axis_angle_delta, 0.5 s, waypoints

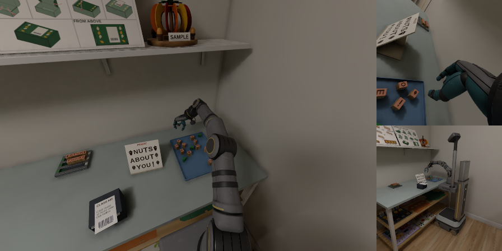R 647 -49 146, 5 7 -100, 62 78 9, 18, tips 13 18 104, 12 61 106, 6 37 62. Base. Camera 21 128 676, 74 -28 -62, -36 -93 0

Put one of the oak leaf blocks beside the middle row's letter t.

position: 0.3 0.6 -11.0; rotation: 0.00 0.04 1.00 0.5; gripper: 1.8; thumb: -0.1 0.0 0.0; index: 0.0 -0.1 0.0; middle: 0.0 0.0 0.0
base: 0.0 0.0 0.0
